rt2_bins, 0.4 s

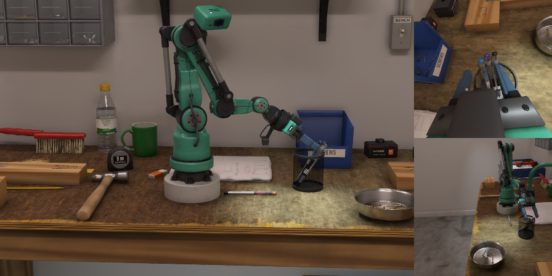R 308 88 996, 77 18 -61, 22 -97 0, 45. Camera 167 -1687 1456, -7 97 -24, 100 7 -1

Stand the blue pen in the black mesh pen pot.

0 121 126 167 128 128 128 0
